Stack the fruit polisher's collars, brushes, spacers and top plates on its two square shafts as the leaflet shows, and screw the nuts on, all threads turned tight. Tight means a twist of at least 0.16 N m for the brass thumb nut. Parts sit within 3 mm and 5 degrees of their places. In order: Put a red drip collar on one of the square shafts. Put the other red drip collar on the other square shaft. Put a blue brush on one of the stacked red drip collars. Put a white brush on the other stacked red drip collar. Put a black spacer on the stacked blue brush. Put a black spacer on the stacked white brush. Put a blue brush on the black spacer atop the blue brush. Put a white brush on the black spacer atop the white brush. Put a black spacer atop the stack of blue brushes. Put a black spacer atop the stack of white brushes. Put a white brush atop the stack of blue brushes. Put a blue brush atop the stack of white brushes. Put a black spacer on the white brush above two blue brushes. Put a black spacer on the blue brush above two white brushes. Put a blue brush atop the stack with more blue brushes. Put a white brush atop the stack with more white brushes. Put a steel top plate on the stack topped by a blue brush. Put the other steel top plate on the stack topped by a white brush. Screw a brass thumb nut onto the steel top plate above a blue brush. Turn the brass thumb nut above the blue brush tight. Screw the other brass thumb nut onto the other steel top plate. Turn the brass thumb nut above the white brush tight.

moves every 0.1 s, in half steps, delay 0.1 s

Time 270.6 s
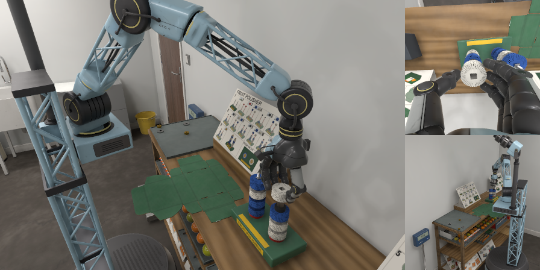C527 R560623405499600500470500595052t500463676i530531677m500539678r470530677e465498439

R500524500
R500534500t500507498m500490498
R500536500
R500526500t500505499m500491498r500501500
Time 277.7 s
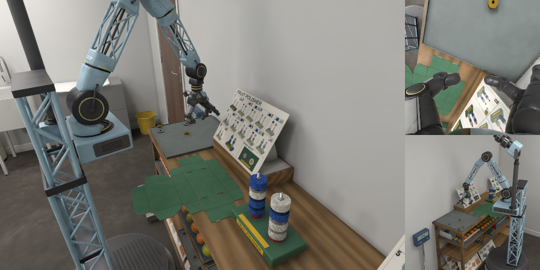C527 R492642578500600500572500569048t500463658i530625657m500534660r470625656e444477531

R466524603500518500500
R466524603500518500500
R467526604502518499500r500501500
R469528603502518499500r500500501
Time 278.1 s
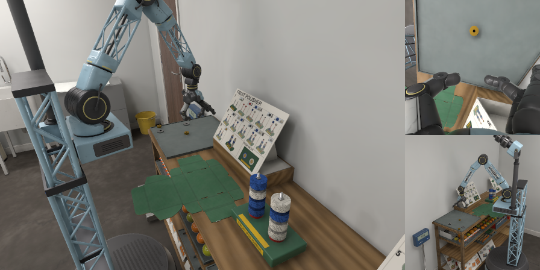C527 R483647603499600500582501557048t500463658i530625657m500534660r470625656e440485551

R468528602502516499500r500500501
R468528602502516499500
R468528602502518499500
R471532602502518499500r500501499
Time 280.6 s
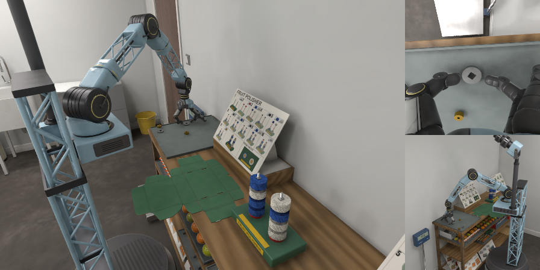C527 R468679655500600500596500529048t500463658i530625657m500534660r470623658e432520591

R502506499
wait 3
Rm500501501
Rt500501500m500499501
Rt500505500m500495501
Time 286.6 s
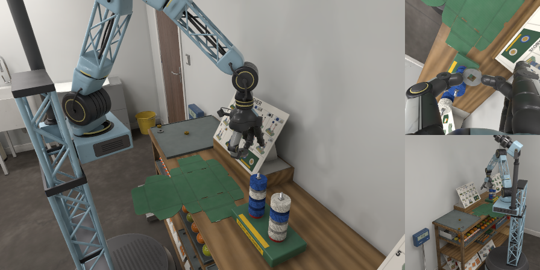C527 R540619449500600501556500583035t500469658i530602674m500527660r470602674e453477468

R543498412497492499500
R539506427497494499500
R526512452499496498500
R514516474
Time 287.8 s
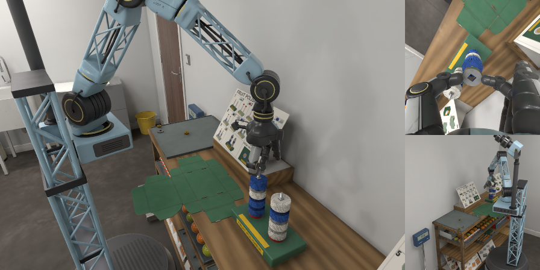C527 R548623432498600495552505585035t500469658i530602674m500527660r470602674e461484462

R500526500489500505500
R501524497492500503500
R500522500
R498516501t500509495i500506496m500490497r500506496
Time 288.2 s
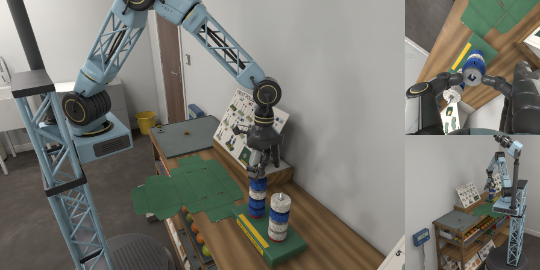C527 R548628432496599490552511585035t500469658i530602674m500527660r470602674e465486464

R497512499
R500510500
R501510502
R500506500
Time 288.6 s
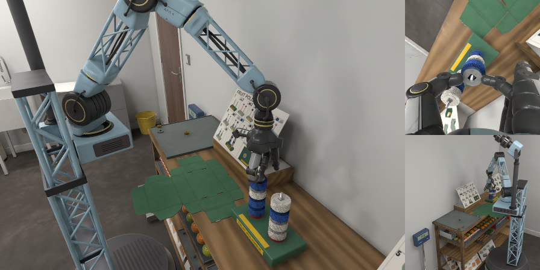C527 R548631432496599489552511585035t500469658i530603674m500528660r470603674e466488464

hold
hold
hold
Rt500507497i500504497m500492498r500504497
Rt500502499i500502499m500497500r500502499
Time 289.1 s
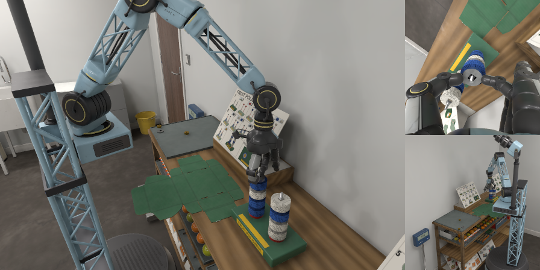C527 R548631432496599489552511585035t500469658i530603674m500528660r470603674e467488464

Rt500499500i500501500m500500501r500501500
R500496500m500500499
R500484500501500502500t500499500m500501499
R496472505502502503500t500498500i500499500m500501499r500499500
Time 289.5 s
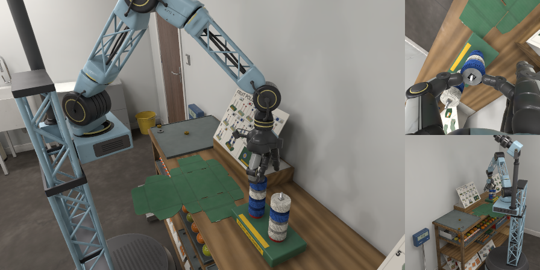C527 R548630432495599490552511585037t500469658i530603674m500529660r470603674e466487464

R478472533501510502500t500496500i500507495m500503500r500507495
R460482567500518500500t500495500i500514490m500505500r500514490
R446494590501522497500i500516489r500516489
R443502596501524497500i500514489m500503500r500514489
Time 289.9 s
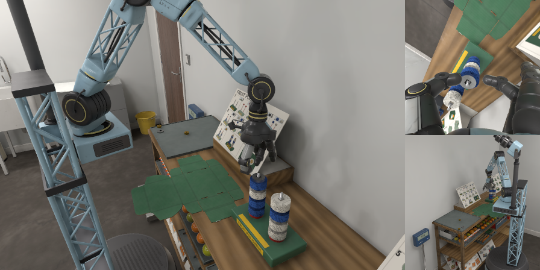C527 R541626444495599491561510578045t500465658i530614666m500533660r470614666e460481471

R442508595501524497500i500510492r500510492
R442510595499524498500
R440510596499524498500
R441510597502524499500i500501499r500501499
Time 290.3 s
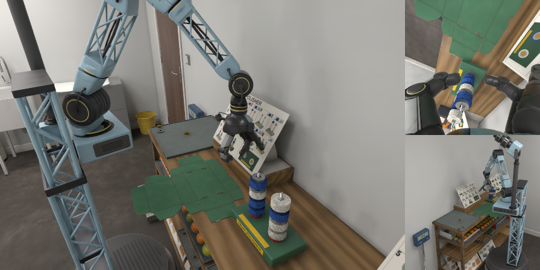C527 R530628461496600491573509567047t500464658i530624658m500534660r470624658e455476479

R443512596502524499500
R442512595502522499500
R440512596502522499500
R440512596501524497500
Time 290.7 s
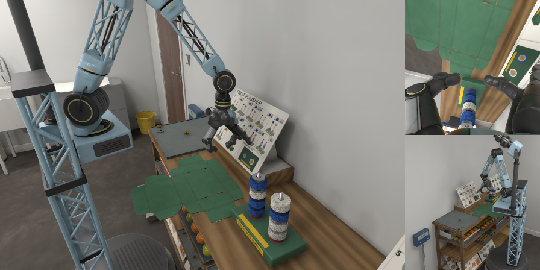C527 R517631482496600492584508554048t500464658i530624657m500534660r470624657e449472490

R442514595501524497500
R443514596502524499500
R442514595502524499500
R442514595502524499500
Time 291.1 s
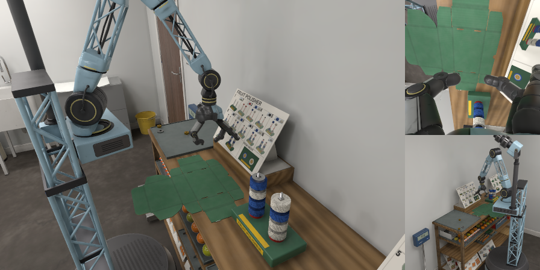C527 R505634502496600493593506537048t500464658i530624657m500534660r470624657e443469500

R442514595502524499500
R442516595502522499500
R444516593502522499500
R442516595502524499500
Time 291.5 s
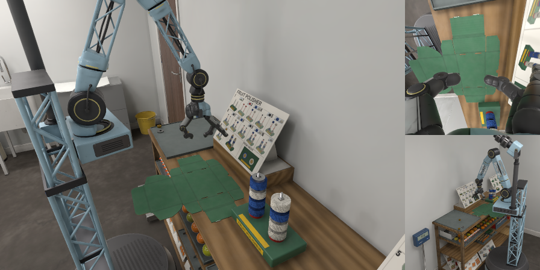C527 R492637522497600494598504521048t500464658i530624657m500534660r470624657e438468510

R443516596502524499500
R442518595502524499500
R442518595502524499500
R442518595502524499500
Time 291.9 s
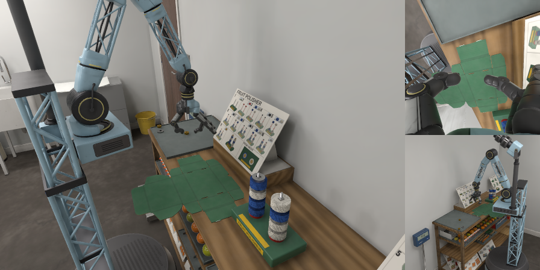C527 R479641545497600495600503500048t500464658i530624657m500534660r470624657e433469524

R442518595502524499500
R444518593503522498500
R444518593503522498500
R442518595502524499500
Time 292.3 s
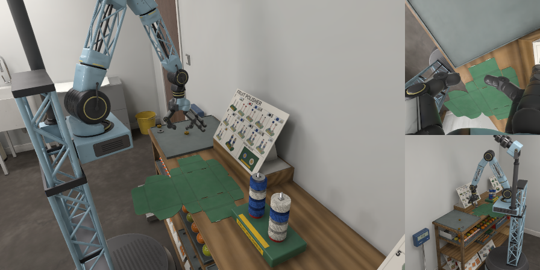C527 R466645565498600497598501482048t500464658i530624657m500534660r470624657e427472537

R442520595502524499500
R442522595502524499500
R444522593503524498500
R444522593503522498500
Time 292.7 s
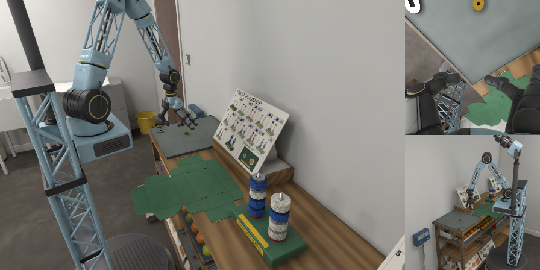C527 R455649583498600497594501467048t500464658i530624657m500534660r470624657e422475548

R444522593502522499500
R444524593502524499500
R443526592503524498500
R443528592503524498500e462534555
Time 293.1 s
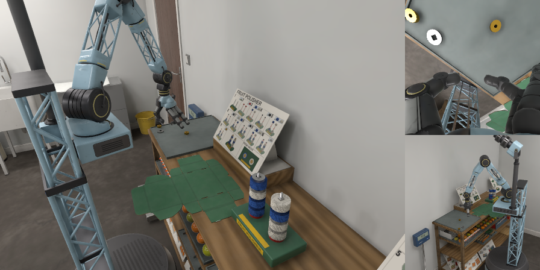C527 R443654603499600498587500451048t500464658i530624657m500534660r470624657e412481562

R444532591502524499500e463538557
R448536589503522501500e459542558
R452538581504520500500e459544555
R460538567503518498500e467540548
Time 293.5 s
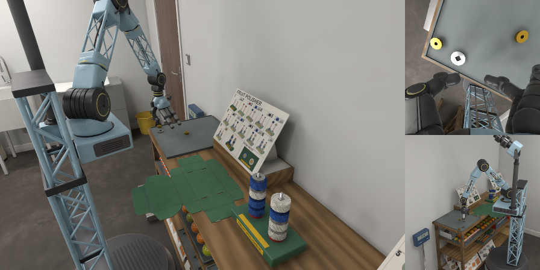C527 R430662624499600499576500435048t500464658i530624657m500534660r470624657e401492577

R474534541502512499500
R487528520
R497516507
hold
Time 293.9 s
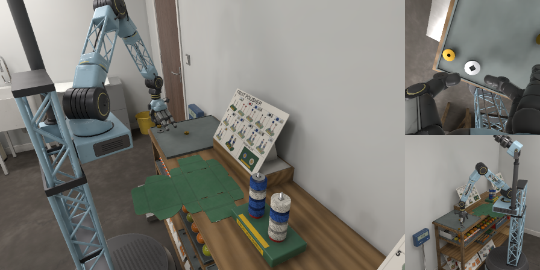C527 R426668630500600499572500431048t500464658i530624657m500534660r470624657e398497583

hold
hold
hold
R499508498
R501520497
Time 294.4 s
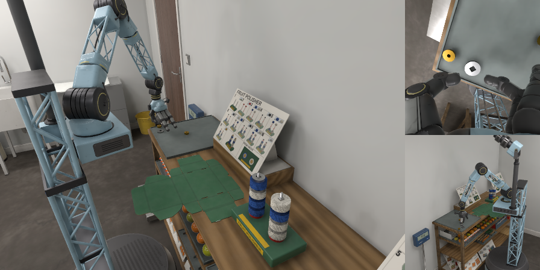C527 R426668630500600500572500431048t500464658i530624657m500534660r470624657e399498584

R501532497
R501540497
R498540497
R499536498
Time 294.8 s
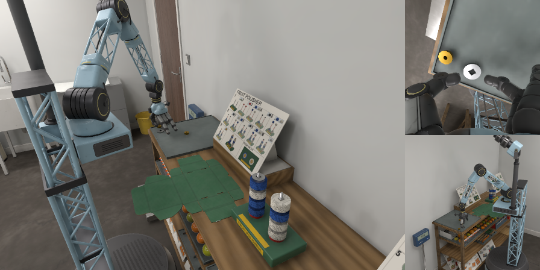C527 R426675629500600500572500431048t500464658i530624657m500534660r470624657e400501587

R502526499
R502516499
R499506498
hold
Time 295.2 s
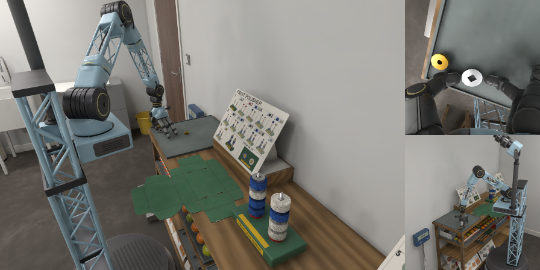C527 R426680629500600500572500431048t500464658i530624657m500534660r470624657e402505590

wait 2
Rt500503500m500497500
Rt500504500m500495500
hold
Rt500503500m500495500
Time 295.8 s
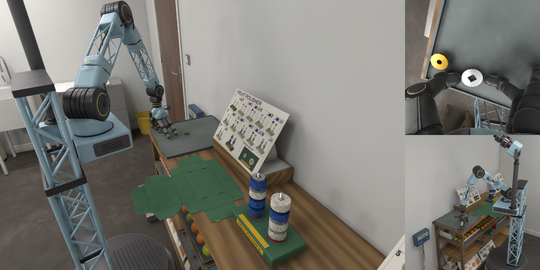C527 R426681629500600500572500431042t500466658i530624657m500531660r470624657e402505590

Rt500506500m500500501
Rt500503499m500497499
Rt500505498i500495505m500493497r500494505
Rt500506497i500493506m500488495r500493506
Rt500507497i500493506m500488495r500492506
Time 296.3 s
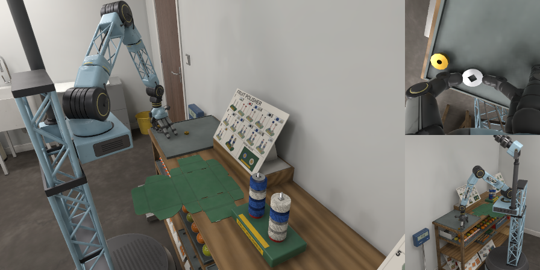C527 R426681629500600500572500431038t500469658i530621661m500529660r470620661e402505590

Ri500492506m500488495r500492506
R500498500t500507497i500492506r500492506
R500496500i500492506m500488496r500492506
R500488500i500492506r500492505
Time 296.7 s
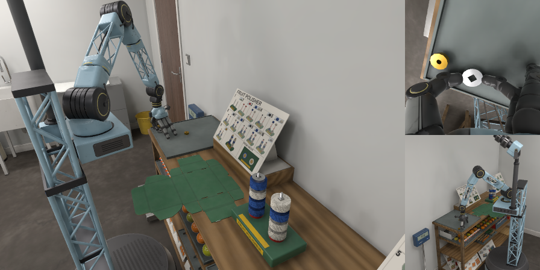C527 R426680629500600499572499431037t500469658i530616664m500529659r470615665e401505590

R501476497i500492505r500492505
R511462481501498502500i500492505r500492505
R529448453501496502500i500493504r500492505
R544446431501494502500i500493504r500492505
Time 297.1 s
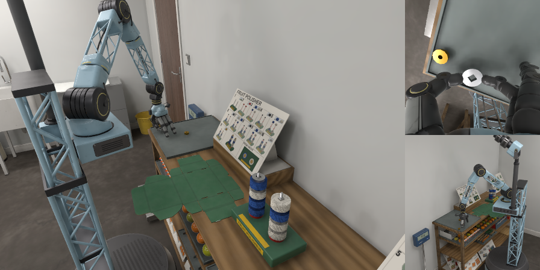C527 R428674626500600500573500432037t500469658i530606671m500529660r470606671e401501587

R550450418500494500500i500494503r500493504
R551458413500492500500
R551462410500492500500i500496502
R553464409498494501500i500496502r500498500
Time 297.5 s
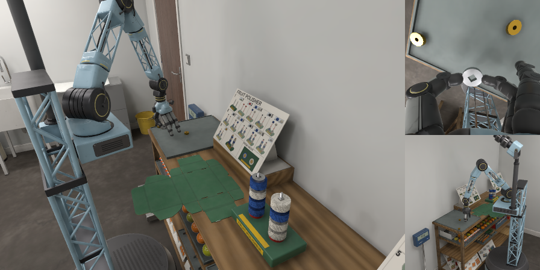C527 R438664609500600501577500436037t500469658i530600674m500529660r470598675e410490574

R553466409498494501500
R554468410498494501500r500498500
R555468408498492501500
R555468408497492499500
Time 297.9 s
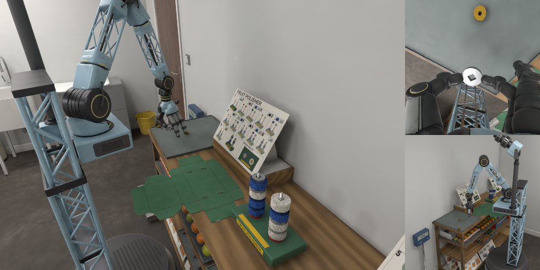C527 R450657590499600501580501440036t500469658i530596676m500528659r470595676e419482560

R553470409499494498500
R556472409500494500500
R556472407498494501500
R555472408498494501500
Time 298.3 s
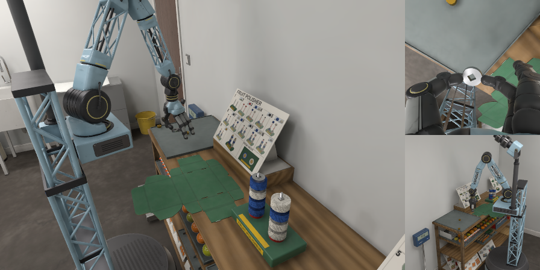C527 R463650568500600501583501444035t500469658i530596676m500527659r470595676e428474542

R553474409499492498500
R555474408499492498500
R554474406498494501500
R555474408498494501500t500508496i500499500r500500501
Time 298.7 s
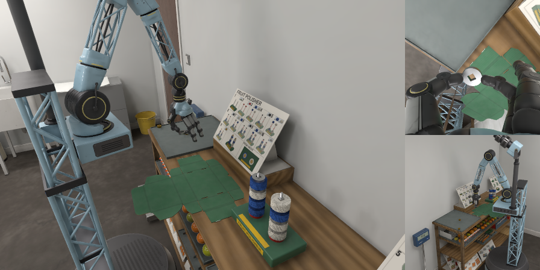C527 R473645550500600501586500449035t500469658i530596676m500527659r470595676e431471531

R555474408498494501500
R555476408499494498500
R555476408499494498500e513492442
R555476408498492501500
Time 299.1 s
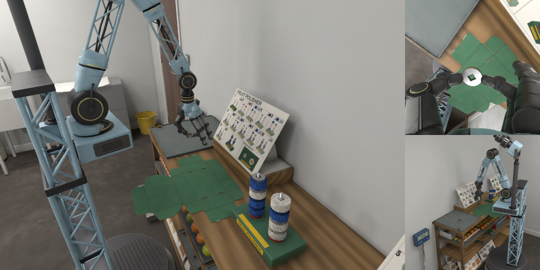C527 R485640531500600501588500453035t500469658i530595676m500527659r470595676e434468518

R556476407498492501500
R555476408499494498500
R555476408499494498500
R555478408500494500500
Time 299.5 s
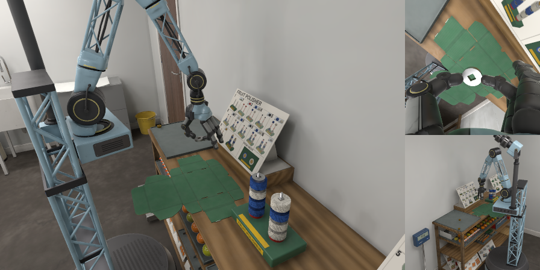C527 R498634508500600501591500458035t500469658i530595676m500527659r470595677e437467504

R556480407498494501500
R556478407497494499500
R555478408499492498500
R555478408500492500500
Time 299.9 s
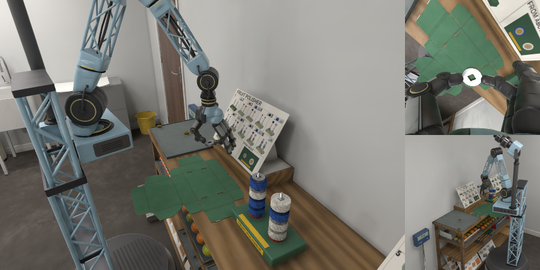C527 R510630489500600500593500463035t500469658i530595676m500527659r470595677e441468496

R556480407500494500500
R556480407499494498500
R555480408499494498500
R554480406498492501500
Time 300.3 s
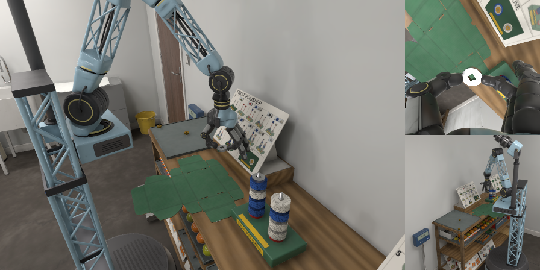C527 R521626471500600501595500467035t500469658i530595676m500527659r470595677e445470490

R556482407498492501500
R556484407499494498500
R556482407499494498500
R555484405499494498500
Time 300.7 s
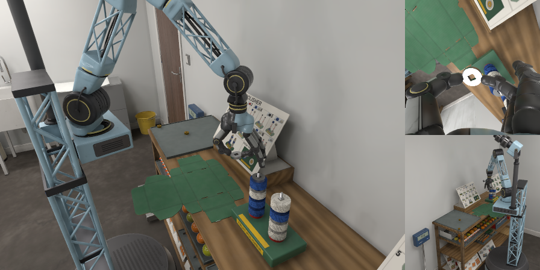C527 R534622449499600500596501473035t500469658i530595676m500527659r470595677e454476479

R556484407499494498500
R555486408499492498500
R555488408500492500500
R555492405500494500500
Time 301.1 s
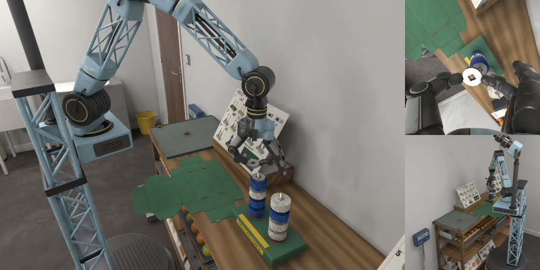C527 R546619429499600500598501479035t500469658i530595676m500527659r470595677e462483470

R557494404499494498500
R551500410499494498500
R546506420499494498500
R536514441499496498500
